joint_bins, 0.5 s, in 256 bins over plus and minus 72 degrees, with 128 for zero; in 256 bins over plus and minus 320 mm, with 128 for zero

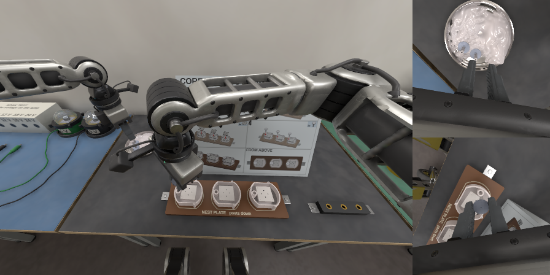R joints 90 6 -87 114 -91 86 -25, 280 71 904, 0 12 -99, 73 68 8, 23. L joints 106 54 -112 98 -80 77 -5, 461 266 882, 1 -6 -100, -73 -69 4, 19. Torso joints 342. Base. Head 0 46. Camera 121 0 1216, 70 0 -72, 0 -100 0

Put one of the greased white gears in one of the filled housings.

129 119 124 119 131 134 128 0 125 125 126 125 123 127 128 44 128 128 128 128 128 128
